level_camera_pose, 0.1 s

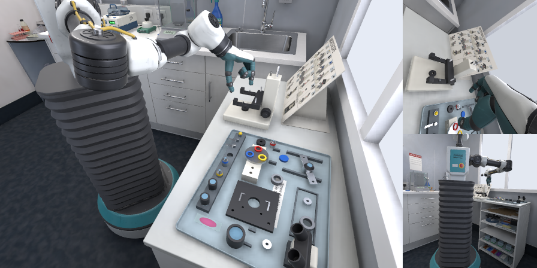R 130 335 653, 19 95 -23, 89 -7 45, 43, tips 15 7 125, 16 85 125, 6 44 74, -10 40 66, -21 39 60. Base. Camera 1382, -2 65 76, 100 3 0
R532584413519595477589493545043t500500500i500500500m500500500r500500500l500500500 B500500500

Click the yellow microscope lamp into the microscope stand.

R533593410521595477588492546028t500510500i500488500m500500501l500500501
